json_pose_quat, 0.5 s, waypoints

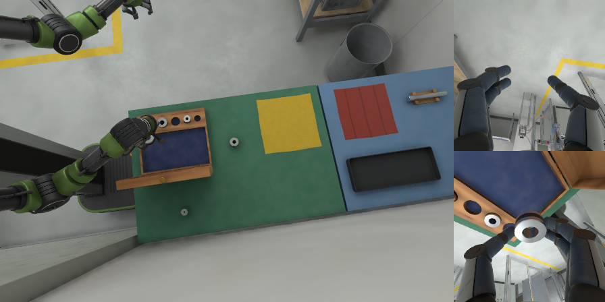R 475 11 154, -22 -2 -97, -62 -77 16, 43, tips 0 -30 145, 12 30 147, -12 31 147. L 462 638 97, 6 29 -95, -100 -3 -8, 60, tips 0 39 146, 12 -38 147, -12 -38 147. Base. Camera 751 -274 1111, 3 20 -98, 99 -12 0
{"right": {"position": [0.475, 0.011, 0.154], "rotation": [0.049, 0.934, -0.339, -0.102], "gripper": 0.043, "thumb": [0.000, -0.030, 0.145], "index": [0.012, 0.030, 0.147], "middle": [-0.012, 0.031, 0.147]}, "left": {"position": [0.462, 0.638, 0.097], "rotation": [0.128, -0.715, 0.683, 0.078], "gripper": 0.060, "thumb": [0.000, 0.039, 0.146], "index": [0.012, -0.038, 0.147], "middle": [-0.012, -0.038, 0.147]}, "base": [0.000, 0.000, 0.000]}

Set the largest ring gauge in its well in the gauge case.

{"right": {"position": [0.445, 0.105, 0.074], "rotation": [-0.025, 0.961, -0.251, -0.114], "gripper": 0.029, "thumb": [0.000, -0.012, 0.140], "index": [0.012, 0.016, 0.143], "middle": [-0.012, 0.016, 0.144]}, "left": {"thumb": [0.000, 0.039, 0.145], "index": [0.012, -0.038, 0.146], "middle": [-0.012, -0.038, 0.146]}}
